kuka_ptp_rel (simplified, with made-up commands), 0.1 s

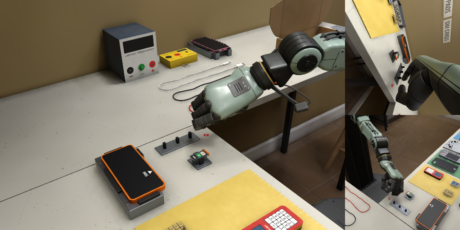R joints 20 -8 102 -12 -38 -34, 547 -215 35, 18 -60 -78, 98 14 12, 5, tips 22 39 129, 24 74 131, 8 52 89, -13 48 80. Torso joints 738. Camera 893 336 461, -36 -77 -52, -89 46 -6

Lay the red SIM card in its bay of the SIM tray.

PTP_REL {A1 -1.28, A2 1.03, A3 -0.27, A4 -3.83, A5 -3.45, A6 6.68}
GRIP(4.5)
SET_thumb({thumb_x -0.1, thumb_y 0.9, thumb_z 0.0})
